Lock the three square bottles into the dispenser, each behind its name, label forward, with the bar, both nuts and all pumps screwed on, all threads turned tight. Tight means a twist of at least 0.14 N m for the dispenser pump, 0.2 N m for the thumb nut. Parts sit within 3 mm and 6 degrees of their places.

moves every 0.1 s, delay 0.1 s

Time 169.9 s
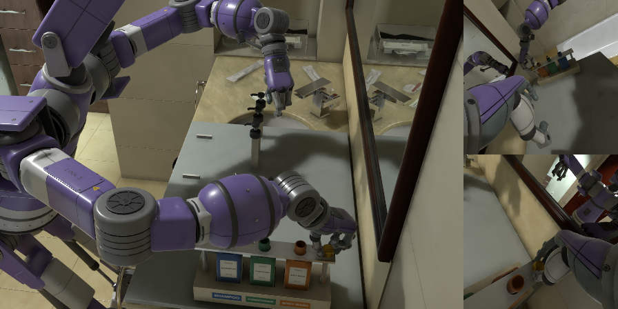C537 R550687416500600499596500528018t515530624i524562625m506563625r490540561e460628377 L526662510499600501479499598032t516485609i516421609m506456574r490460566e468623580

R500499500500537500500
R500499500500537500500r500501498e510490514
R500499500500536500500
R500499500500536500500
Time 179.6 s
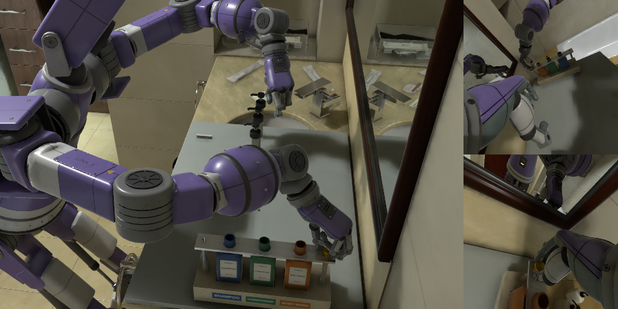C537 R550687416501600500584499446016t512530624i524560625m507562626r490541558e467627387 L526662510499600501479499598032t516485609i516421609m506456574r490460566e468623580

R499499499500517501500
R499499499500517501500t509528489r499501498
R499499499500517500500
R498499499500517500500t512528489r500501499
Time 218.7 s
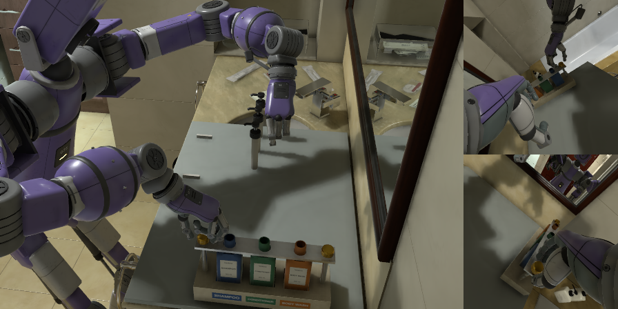C537 R484686424499600498599501514034t515522624i524571626m506571625r490540563e411618367 L524662480500600501508499600032t516485609i516421609m506456574r490460566e488622563

R501499499501461500500
R501499499501464500500
R501499500501464500500e503520498
R501500501501461500500e508538498
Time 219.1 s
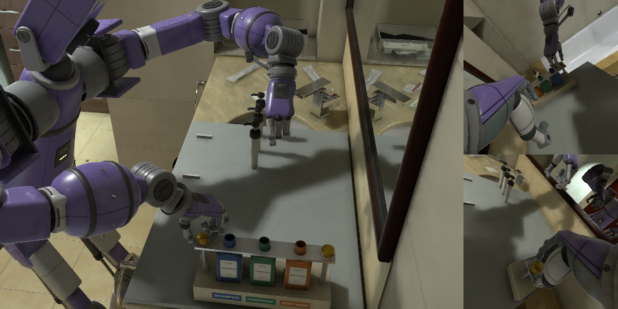C537 R484685424499600498577502564034t515522624i524571626m506571626r490540566e409620366 L524662480500600501508499600032t516485609i516421609m506456574r490460566e488622563

R500501500501454501500e517542503
R500500499501450501500
R501500500501447500500
R501499501500455500500e534507520
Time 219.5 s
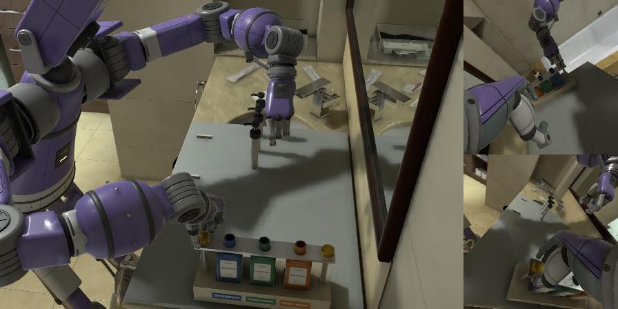C537 R484685424499600500520501598034t515522624i524571626m506571626r490540566e419633369 L524661480500600501508499600032t516485609i516421609m506456574r490460566e488623563

R500500501500474500500
R500500500499492500500
hold
hold
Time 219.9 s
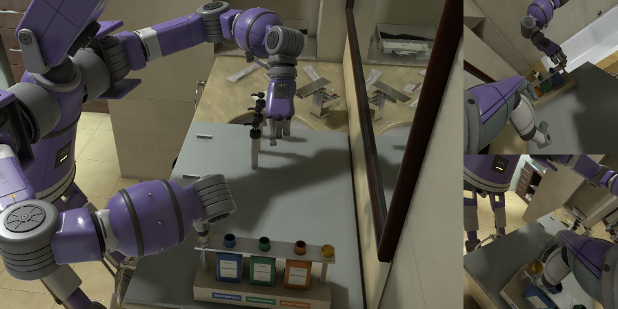C537 R484685424500600500488500599034t515522624i524571626m506571626r490540566e424633373 L524662480500600501508499600032t516485609i516421609m506456574r490460566e488623563

R500502500t500505500i500495500m500495500
R500503500i500494500
Rt500505500i500494500m500494500
Rt500505500i500494500m500494500
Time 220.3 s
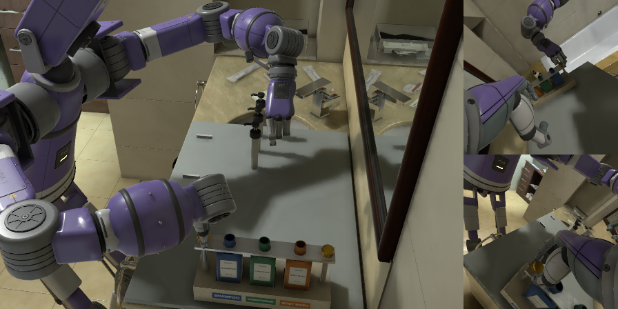C537 R484686424500600499488501599025t515526624i524567626m506567626r490540566e424634373 L524662480500600501508499600032t516485609i516421609m506456574r490460566e488623563

Rt500504500i500494500m500494500
R500500500500501500500t500504500i500499500m500499500
R500500500500506500500t500503499i499497499m500498499
R500500500500513500500t501509497i499495498m500496497r500501498
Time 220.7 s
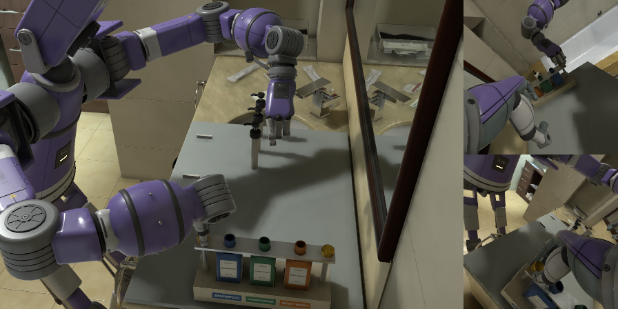C537 R484686424500600499489501599021t515528625i524564626m506564626r490540566e423634372 L524662480500600501508499600032t516485609i516421609m506456574r490460566e488623563

R500500500500523500500t501514496i499492498m500493497r500500497e482495489
R500500500500532499500t502514496i499493498
R500499500500536499500i499492498m500493498r500500497
R500499500501538499500r500500497e475488488
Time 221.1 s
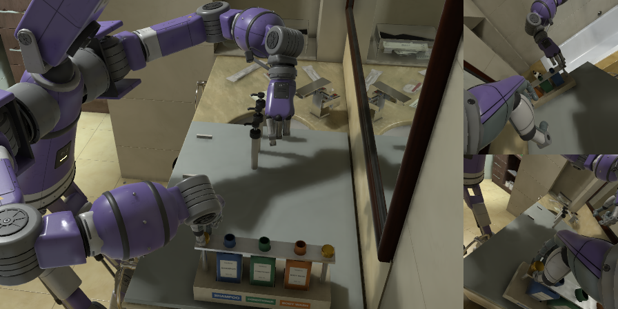C537 R484686424500600499527501596018t514529624i524563626m506563625r490540563e415631367 L524662480500600501508499600032t516485609i516421609m506456574r490460566e488623563

R500500500501538500500
R500500500500538500500r500500497
R500500500500538500500
R500500500500538500500
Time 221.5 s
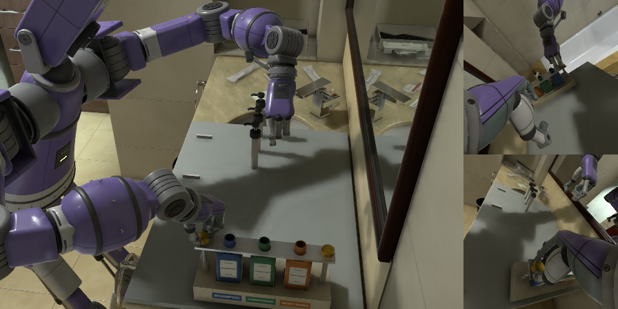C537 R484686424500600499573501568018t514529624i524562626m506562626r490540559e408625364 L524661480500600501508499600032t516485609i516421609m506456574r490460566e488623563

R500500500500538500500t503514496r500501498
R500500500500538500500
R500499500500538499500e512498505
R500499500500538499500r500501499
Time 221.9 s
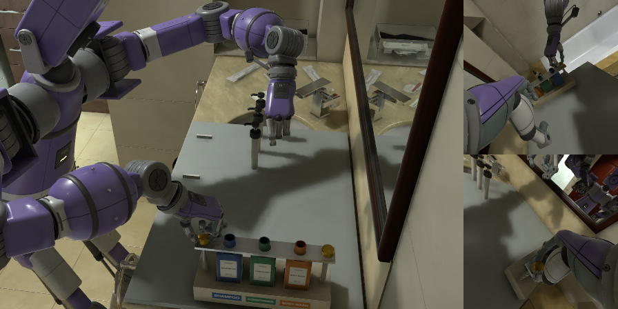C537 R484686424499600499598501520018t515530624i524563626m506562626r490541557e410624366 L524662480500600501508499600032t516485609i516421609m506456574r490460566e488623563

R501499500500538499500
R501500500500538500500e528500514
R501499500500538500500
R501499500499538500500
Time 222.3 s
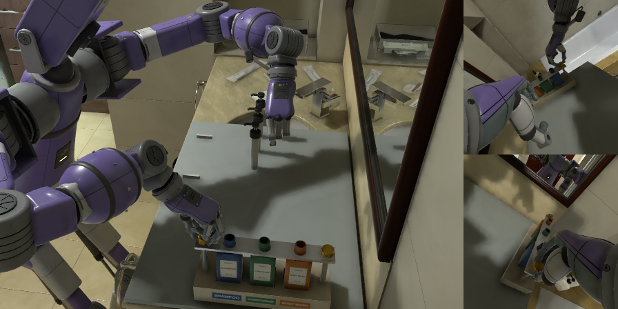C537 R484686424500600500594500466018t515529624i524562626m506562626r490542556e421624371 L524662480500600501508499600032t516485609i516421609m506456574r490460566e488623563

R501499500499538500500e533500524
R501500500499539500500
R501500500499538501500e529495526
R501499500499535501500e525487526
